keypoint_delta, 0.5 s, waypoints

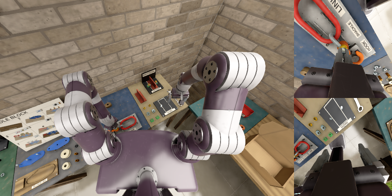R 202 595 349, 0 100 0, 100 0 2, 94. L -261 799 224, 0 100 -1, -39 -1 -92, 9. Base. Camera 882, 0 85 53, 100 0 0

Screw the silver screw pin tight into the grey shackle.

R500500500499500501499500501 L500500500490500475510500525 B500500499
